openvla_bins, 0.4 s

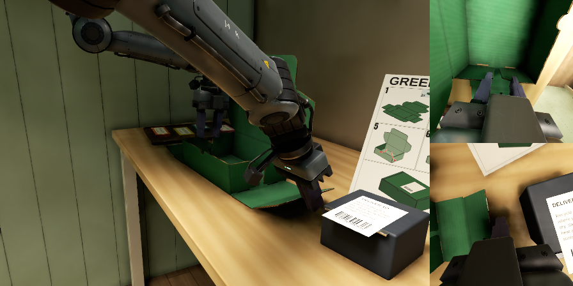R 190 113 628, 41 78 47, 50 24 -83, 0. L -19 -29 962, -8 97 23, -88 4 -47, 41. Base. Camera 322, 0 -96 -28

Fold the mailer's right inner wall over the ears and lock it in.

125 126 132 128 128 128 0 128 128 128 128 128 128 115 128 128 128
